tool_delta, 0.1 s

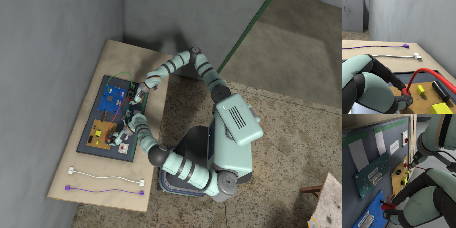R -23 1047 566, -67 73 10, -14 0 -99, 3, tips 16 28 104, 13 50 105, 6 37 52. L -122 1083 332, -82 57 10, 10 -2 99, 3, tips 13 -30 104, 13 -52 105, 6 -38 53. Base. Camera 1960, 19 88 43, 98 -21 0

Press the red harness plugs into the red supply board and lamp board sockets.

R500500500500500500497t501506498i501494498m500500501 L499500501502497501497t501495499i501506498m500501500 B500500500
